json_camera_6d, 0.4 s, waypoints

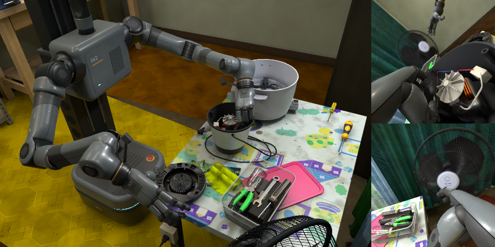R -37 185 847, 69 23 69, 50 55 -67, 96, tips 16 -37 106, 32 130 106, 6 131 107, -20 130 104. L 223 4 1165, 18 91 36, 21 -40 89, 5, tips 16 -32 108, 25 -61 111, 6 -45 63, -14 -43 57. Camera 873, -6 -77 -63
{"right": {"position": [-0.037, 0.185, 0.847], "rotation": [0.534, -0.804, -0.262, 0.496, 0.548, -0.674], "gripper": 0.096, "thumb": [0.016, -0.037, 0.106], "index": [0.032, 0.130, 0.106], "middle": [0.006, 0.131, 0.107], "ring": [-0.020, 0.130, 0.104]}, "left": {"position": [0.223, 0.004, 1.165], "rotation": [-0.961, 0.088, 0.263, 0.209, -0.396, 0.894], "gripper": 0.005, "thumb": [0.016, -0.032, 0.108], "index": [0.025, -0.061, 0.111], "middle": [0.006, -0.045, 0.063], "ring": [-0.014, -0.043, 0.057]}}

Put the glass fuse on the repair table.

{"right": {"position": [-0.037, 0.184, 0.847], "rotation": [0.531, -0.805, -0.263, 0.497, 0.547, -0.673], "gripper": 0.096, "thumb": [0.017, -0.037, 0.106], "index": [0.032, 0.129, 0.107], "middle": [0.006, 0.131, 0.108], "ring": [-0.021, 0.130, 0.104]}, "left": {"position": [0.221, 0.003, 1.164], "rotation": [-0.960, 0.088, 0.267, 0.213, -0.394, 0.894], "gripper": 0.007, "thumb": [0.016, -0.030, 0.108], "index": [0.025, -0.063, 0.111], "middle": [0.006, -0.045, 0.064], "ring": [-0.013, -0.043, 0.057]}}
